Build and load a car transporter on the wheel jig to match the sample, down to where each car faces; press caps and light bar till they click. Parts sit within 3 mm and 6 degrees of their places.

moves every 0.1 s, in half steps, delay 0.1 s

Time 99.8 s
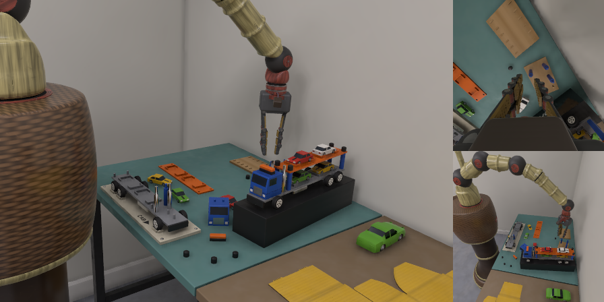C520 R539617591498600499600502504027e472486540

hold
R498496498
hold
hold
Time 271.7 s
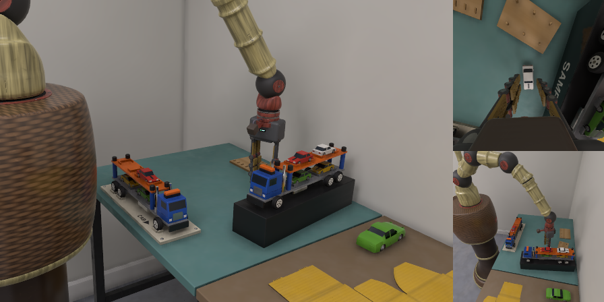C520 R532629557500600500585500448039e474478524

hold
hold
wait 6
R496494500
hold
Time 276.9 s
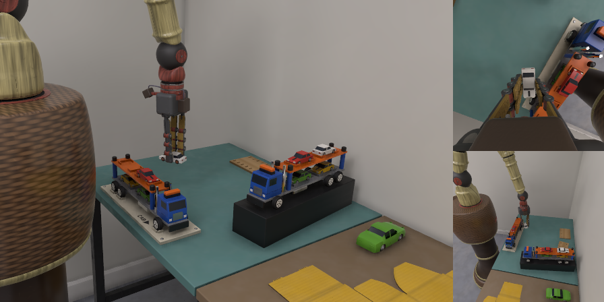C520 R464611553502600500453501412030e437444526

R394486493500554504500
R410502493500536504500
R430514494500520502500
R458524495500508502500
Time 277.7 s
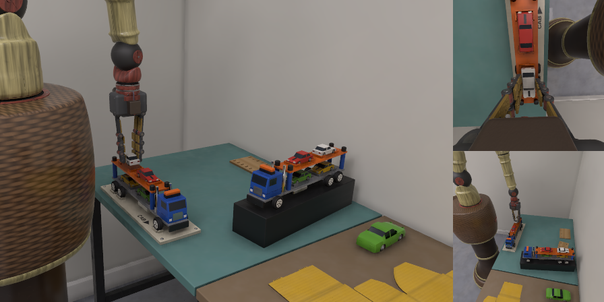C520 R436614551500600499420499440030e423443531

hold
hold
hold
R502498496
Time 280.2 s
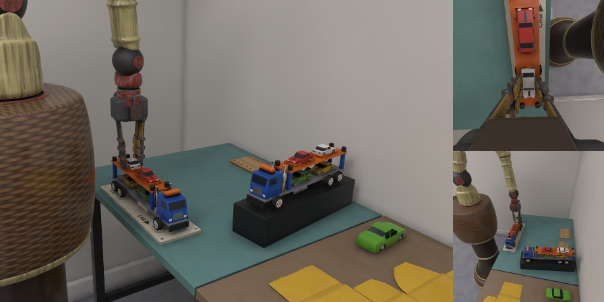C520 R436617551500600499420499441030e425445533

R500498496
hold
R500496496
R500484498e492492490
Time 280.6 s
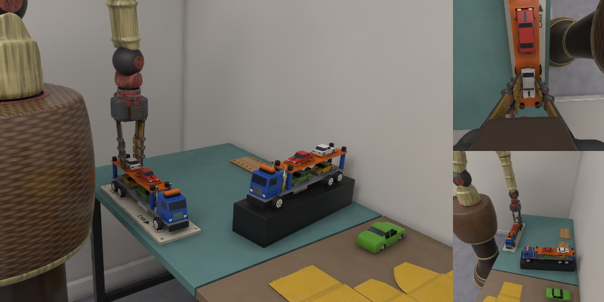C520 R437617551500600499419499441033e425445533

R500468498
R498448498
R500428498
R500414498
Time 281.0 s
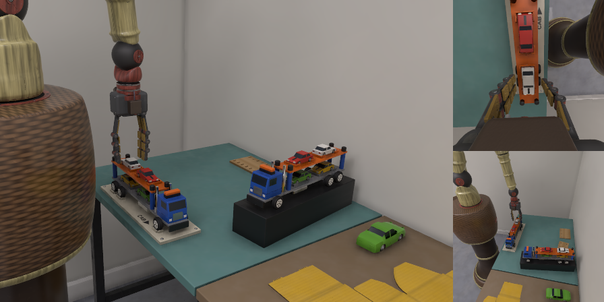C520 R436611551500600499420500441066e422441529

R500406498
R500410498
R500420498
R502440498
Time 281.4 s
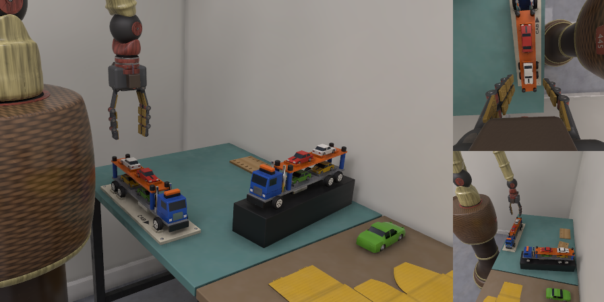C520 R436593551500600500420500441070e415427518

R502458500
R502478500
hold
hold
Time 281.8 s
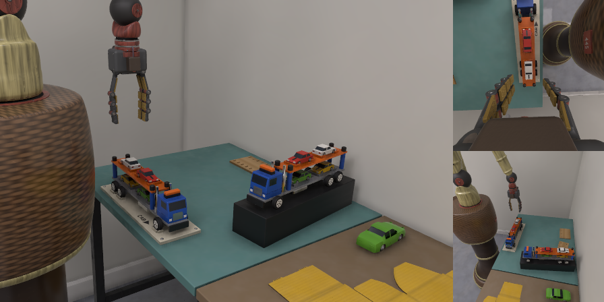C520 R436584552500600499420500441070e411422512

hold
hold
R498496494
hold
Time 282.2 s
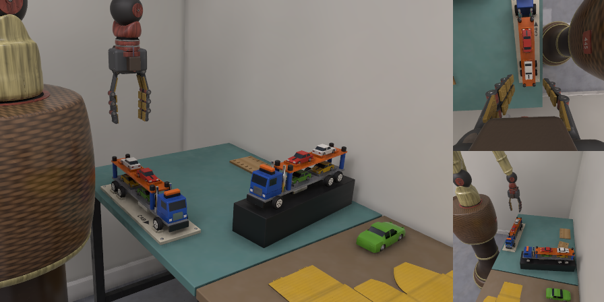C520 R436585552500600499420499441070e411422512

hold
hold
hold
hold
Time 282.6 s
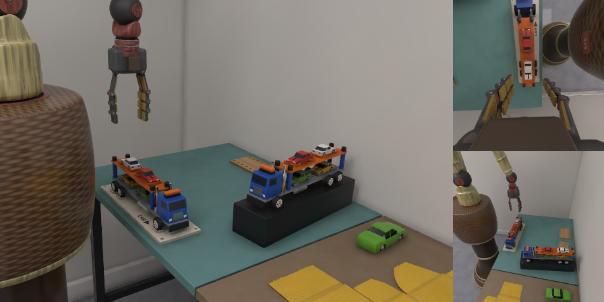C520 R436584551500600499420499441070e411422512

hold
hold
hold
hold
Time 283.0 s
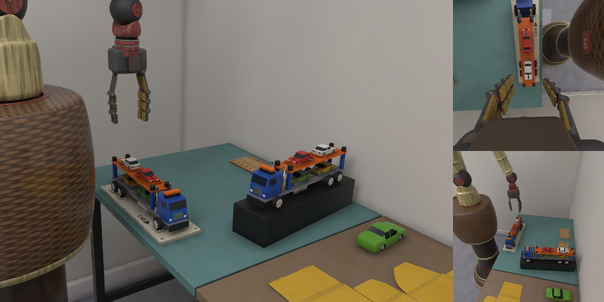C520 R436584551500600499420499441070e411422512

done
